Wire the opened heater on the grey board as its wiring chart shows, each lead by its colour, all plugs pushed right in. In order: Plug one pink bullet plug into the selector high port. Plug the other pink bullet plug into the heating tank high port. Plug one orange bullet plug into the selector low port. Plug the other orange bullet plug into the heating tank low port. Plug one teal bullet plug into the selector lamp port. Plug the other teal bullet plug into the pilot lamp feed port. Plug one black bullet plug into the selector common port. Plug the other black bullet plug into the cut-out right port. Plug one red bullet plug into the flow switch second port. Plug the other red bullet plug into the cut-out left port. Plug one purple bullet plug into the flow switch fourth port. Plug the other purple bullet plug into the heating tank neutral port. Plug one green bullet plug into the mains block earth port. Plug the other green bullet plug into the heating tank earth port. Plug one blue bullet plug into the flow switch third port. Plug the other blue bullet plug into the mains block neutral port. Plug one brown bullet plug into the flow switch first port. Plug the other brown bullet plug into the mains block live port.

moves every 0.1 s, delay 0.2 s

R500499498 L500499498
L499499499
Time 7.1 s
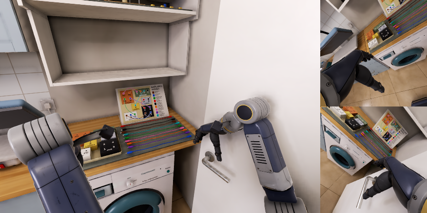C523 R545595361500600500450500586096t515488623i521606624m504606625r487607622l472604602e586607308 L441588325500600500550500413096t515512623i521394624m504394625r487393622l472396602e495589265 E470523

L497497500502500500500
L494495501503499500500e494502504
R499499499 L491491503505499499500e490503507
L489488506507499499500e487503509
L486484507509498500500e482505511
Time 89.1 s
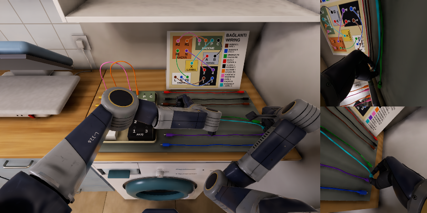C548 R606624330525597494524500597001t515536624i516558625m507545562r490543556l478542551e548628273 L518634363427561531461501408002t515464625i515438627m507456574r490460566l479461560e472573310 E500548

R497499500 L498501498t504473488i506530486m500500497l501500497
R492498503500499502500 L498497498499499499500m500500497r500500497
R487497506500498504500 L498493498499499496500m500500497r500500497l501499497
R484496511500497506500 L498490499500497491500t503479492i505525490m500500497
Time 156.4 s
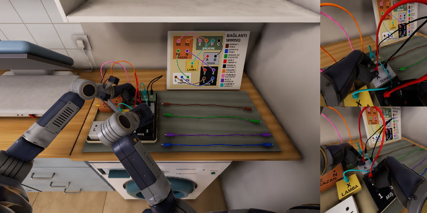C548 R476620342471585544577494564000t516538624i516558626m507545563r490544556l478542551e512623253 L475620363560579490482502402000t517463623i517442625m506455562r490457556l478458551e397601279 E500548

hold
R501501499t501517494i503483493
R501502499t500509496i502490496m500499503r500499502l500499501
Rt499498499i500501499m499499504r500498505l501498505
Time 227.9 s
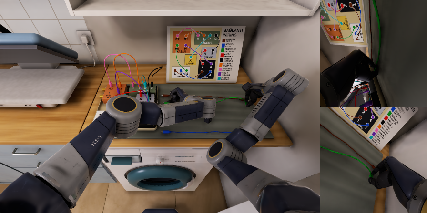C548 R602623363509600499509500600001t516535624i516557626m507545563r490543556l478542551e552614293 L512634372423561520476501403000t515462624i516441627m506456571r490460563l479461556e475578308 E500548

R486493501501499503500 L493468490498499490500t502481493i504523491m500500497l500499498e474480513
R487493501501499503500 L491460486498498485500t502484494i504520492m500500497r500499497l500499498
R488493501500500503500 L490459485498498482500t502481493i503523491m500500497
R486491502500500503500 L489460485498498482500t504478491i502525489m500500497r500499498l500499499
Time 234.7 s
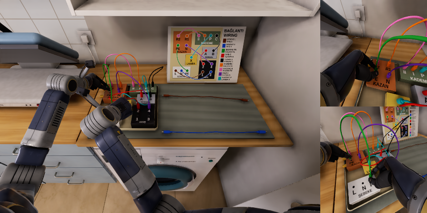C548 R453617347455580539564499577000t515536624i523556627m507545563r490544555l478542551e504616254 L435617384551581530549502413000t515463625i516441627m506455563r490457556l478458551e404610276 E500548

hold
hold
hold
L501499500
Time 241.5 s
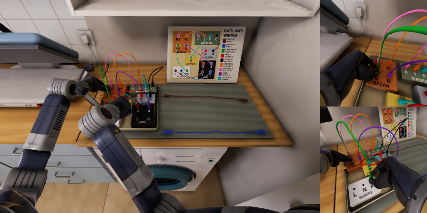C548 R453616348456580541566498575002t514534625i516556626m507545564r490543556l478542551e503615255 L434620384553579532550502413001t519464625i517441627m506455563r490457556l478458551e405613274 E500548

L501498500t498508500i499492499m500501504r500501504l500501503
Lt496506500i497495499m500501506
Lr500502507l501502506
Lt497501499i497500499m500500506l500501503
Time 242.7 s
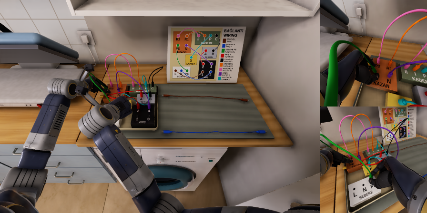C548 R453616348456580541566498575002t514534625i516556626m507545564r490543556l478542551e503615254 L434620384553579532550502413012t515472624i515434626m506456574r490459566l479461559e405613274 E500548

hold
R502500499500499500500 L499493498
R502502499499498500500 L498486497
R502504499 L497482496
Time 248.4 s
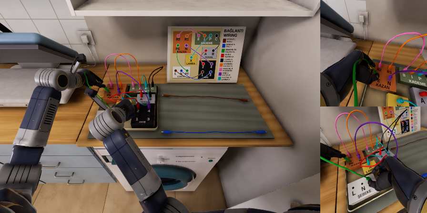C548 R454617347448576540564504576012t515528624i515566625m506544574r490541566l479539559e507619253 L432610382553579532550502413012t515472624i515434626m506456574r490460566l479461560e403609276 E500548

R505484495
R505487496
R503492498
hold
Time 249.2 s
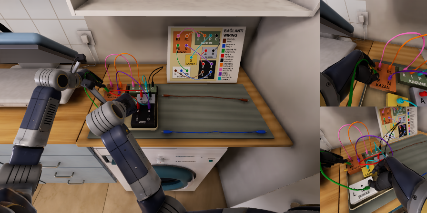C548 R457609345448576540564504576012t515528624i515566625m506543574r490541566l479539559e504617253 L432610382553579532550502413012t515472624i515434626m506456574r490460566l479461560e403609276 E500548

hold
hold
L499504503499501499500t500502500i500498500
L497508506498502499500t500503500i500497500
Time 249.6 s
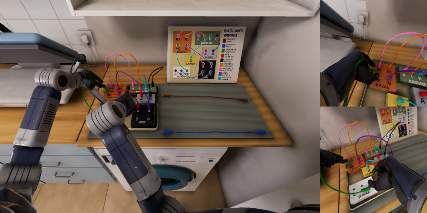C548 R457609345448576540564504576012t515528624i515566625m506543574r490541566l479539559e504617253 L432610382553579532550502413012t515472624i515434626m506456574r490460566l479461560e403609276 E500548

L498510505498502499500
L499510503498501499500i500499500
L501511501
L502511500
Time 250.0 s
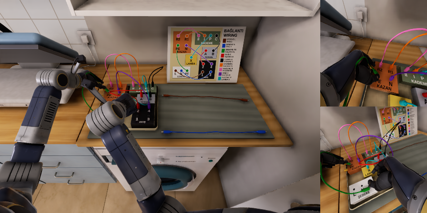C548 R457609345448576540564504576012t515528624i515566625m506543574r490541566l479539559e504617253 L430614385555579528548498412016t515475624i515432626m506456574r490460566l479461560e403609277 E500548

L502511500
L502510500
hold
hold
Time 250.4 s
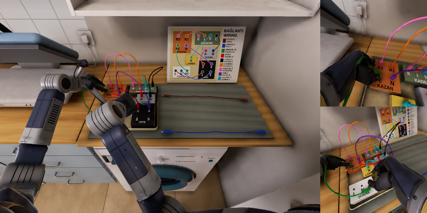C548 R457609345448576540564504576012t515528624i515566625m506543574r490541566l479539559e504617253 L431619385555579528548497412016t515475624i515432626m506456574r490460566l479461560e404610276 E500548

L501499498
hold
hold
hold
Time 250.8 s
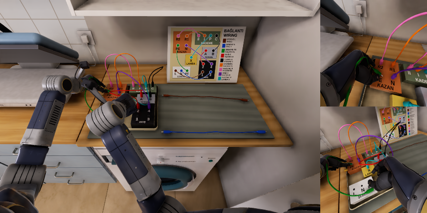C548 R457609345448576540564504576012t515528624i515566625m506543574r490541566l479539559e504617253 L431620385555579528548498412016t515475624i515432626m506456574r490460566l479461560e405611276 E500548

Lm499501500
hold
hold
hold
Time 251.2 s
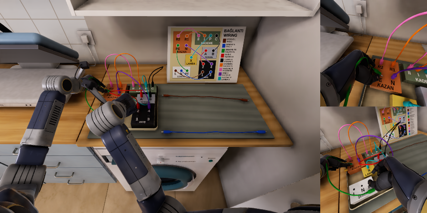C548 R457609345448576540564504576012t515528624i515566625m506543574r490541566l479539559e504617253 L431620385555579528548498412016t515475624i515432626m506457574r490460566l479461560e405611276 E500548

Li499499499
Le494495500
Le485487498
Lm501500500e479481497
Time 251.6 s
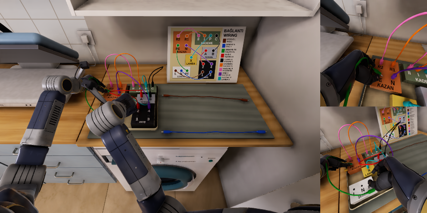C548 R457609345448576540564504576012t515528624i515566625m506543574r490541566l479539559e504617253 L431620385555579528548498412015t515475624i515432625m506457574r490460566l479461560e405611276 E500548

L501499499t500495499i500503500m501499499r500500499l500500499e479479498
Lt501491498i502508499m501500497r500500497l501500497e480477499
L501498499500501500500t501489497i502510498e481475499
Lt500504501i500498501m500500501r500500501l500500501e482473500
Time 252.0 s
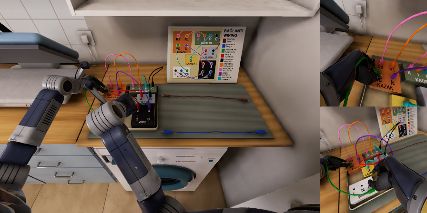C548 R457609345448576540564504576012t515528624i515566625m506543574r490541566l479539559e504617253 L431620385555579528548498412014t515473624i515432625m507457574r490460566l479461559e397604274 E500548

L501499499r500500502l500500502e483472500
Le487475501
hold
Lt500501500
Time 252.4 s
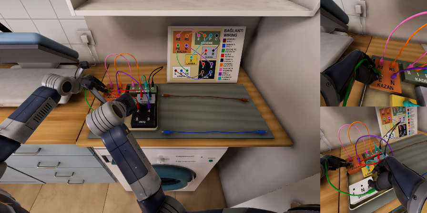C548 R457609345448576540564504576012t515528624i515566625m506543574r490541566l479539559e504616253 L431620385555579527547497412013t515473624i516433625m507457574r490460565l479461559e389592274 E500548

hold
L501499499
hold
R501500496500499500500 Lt500495500i500505500
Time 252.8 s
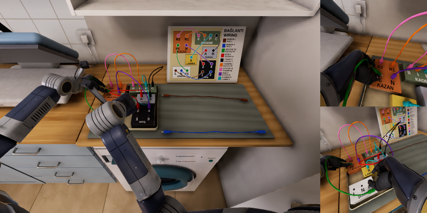C548 R457609345448576540564504576012t515528624i515566625m506543574r490541566l479539559e504617253 L431620385555579527547497412015t515475624i515432626m507456574r490460566l479461559e387589274 E500548

R500503490499497497500
R499504486498495493500 Li500506500
R498502487497492489500 Lt500496500i500506500
R498500489496491486500 Lt500496500i501506500
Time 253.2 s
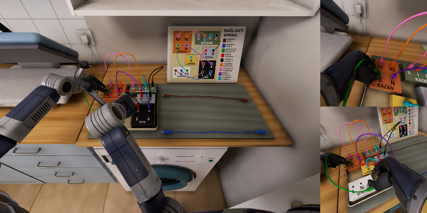C548 R456610343450578537562502578012t515528624i515566625m506543574r490541566l479539559e505617252 L431620385555579527547497412010t515471624i515436626m507457574r490460566l479461559e387589274 E500548

R498498492496490486500 Li501506500
R497497494496490486500 Lt500496500i501506500
R496497496496490485500 Lt499496500i500506500
R496496497496490485500 Lt500496500i501507499
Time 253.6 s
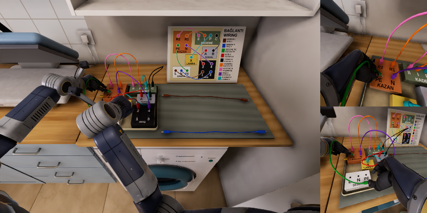C548 R456611339460588528552496586012t515528624i515566625m506543574r490541566l479539559e503615254 L431620385555579527547497412003t515467624i516442626m507457574r490460566l479461559e387589274 E500548

R495496497496490486500 Lt500496500i501507498
R494497498496490486500 Lt500496500i501507498
R494497500496490486500 Lt500496500i500504499
R494497500496490486500 Lt500495500
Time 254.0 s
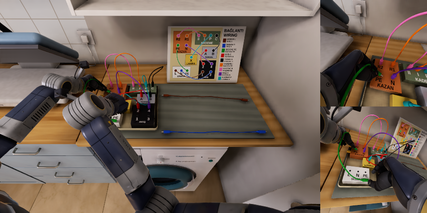C548 R454610337478596517536492593012t515528624i515566625m506543574r490541566l479539559e499610257 L431620385555579527547497412000t515463624i517449625m507457574r490460566l479461559e387589274 E500548

R493498501496490486500 Lt500493500
R492500501496490485500 Lt500493499
R492501501496490485500 Lt500492499
R492502501496490486500 Lt501493498i501505499
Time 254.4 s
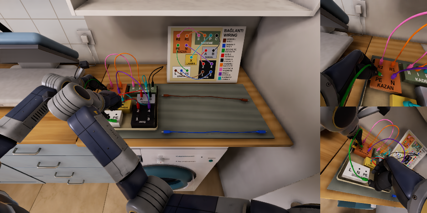C548 R451609337501600508517492598012t515528624i515566625m506543574r490541566l479539559e495604262 L431620385555579527547497412000t515461626i517449625m507457574r490460566l479461559e387589274 E500548

R492505501496490486500 Lt501489496i501509497m500500497r500499498l500499498
R492506501497490487500 Lt502489495i502511496r500500497l501500497
R493508501497492489500 Lm500500497
R496507500498494492500 Lt501491497i501509497m500500497r500500497l501500498
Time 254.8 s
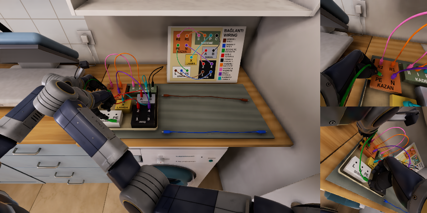C548 R448611338524597503500497600012t515528624i515566625m506543574r490541566l479539559e492596266 L431620385555579527547497412000t514458625i516448626m507456573r490460565l479461558e387589274 E500548

R499503499499497496500 Lt501493498i501506498m500500497r500500497l500500498
Lm500500497
Lt501493498r500499498l500499498
Ll500499499
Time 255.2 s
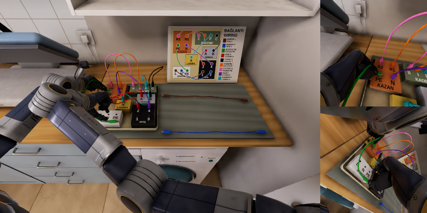C548 R446614338534594502493500600012t515528624i515566625m506543574r490541566l479539559e491593268 L431620385555579527547497412000t514460625i517449625m507456569r490460561l479461555e387589274 E500548

Lr500499500
hold
Ll500500501
R501500499500499499500
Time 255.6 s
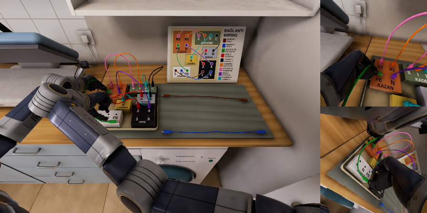C548 R446613338533594502493500600012t515528624i515566625m506543574r490541566l479539559e491593268 L431620385555579527547497412000t514460625i517450625m507456568r490459560l479460554e387589274 E500548

R500502498501497495500
R500503497502494491500
R500505496503492489500
R500506496503491487500
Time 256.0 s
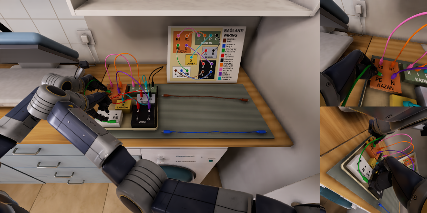C548 R446614338538592505490499599012t515528624i515566625m506543574r490541566l479539559e491592268 L431620385555579527547497412000t514460625i517450625m507456568r490459560l478460555e387589274 E500548

R501506496503491486500
R501506496503491486500
R501508496503491487500
R501510496503492488500
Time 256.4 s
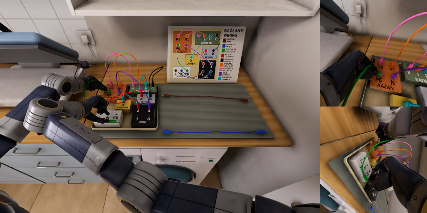C548 R446616338553584513478499597012t515528624i515566625m506543574r490541566l479539559e491593267 L431620385555579527547497412000t514460625i517450625m507456568r490459560l478460555e387589274 E500548

R502511497502495492500e500503495
R503512499501497497500
R503512499500499499500
R503509500
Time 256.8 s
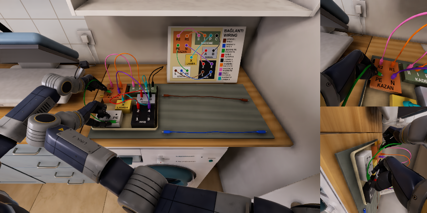C548 R447621337565572523466500594012t515528624i515566625m506543574r490541566l479539559e492596265 L431620385555579527547497412000t514460625i517450625m507456568r490459560l478460555e387589274 E500548

R503505500
hold
hold
hold
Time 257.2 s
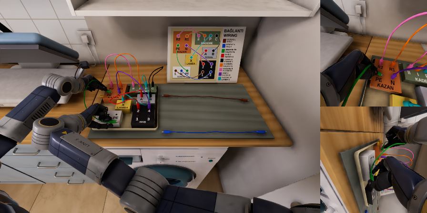C548 R447624337565572524466500594012t515528624i515565625m507543574r490541566l479539559e492597265 L431620385555579527547497412000t514460625i517450625m507456568r490459560l478460555e387589274 E500548

R503502499
R503501499
Ri500500501
R503501499
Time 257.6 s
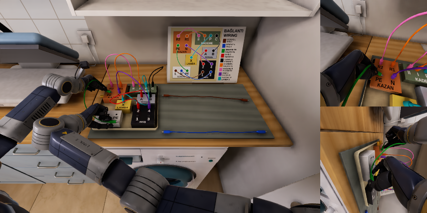C548 R447624337565572524466499594012t515528624i515565625m507543574r490541566l479539559e492597265 L431620385555579527547497412000t514460625i517450625m507456568r490459560l478460555e387589274 E500548

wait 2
Rt500504500i501494500
Ri501493499
Rt500504500i501492499
Rt500504500i501492499
